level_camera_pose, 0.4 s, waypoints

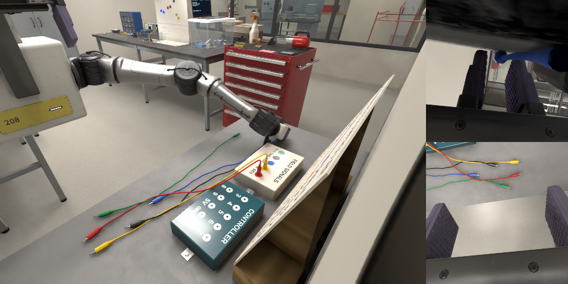R -272 52 356, 31 91 -28, -67 0 -74, 94. L 277 457 753, 62 57 54, -66 0 76, 23. Camera 481, 0 55 83, 100 0 0
R432513339531591472433500426094 L569614438562557554434500576023

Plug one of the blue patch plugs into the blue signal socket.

L569615438562557554435500576000
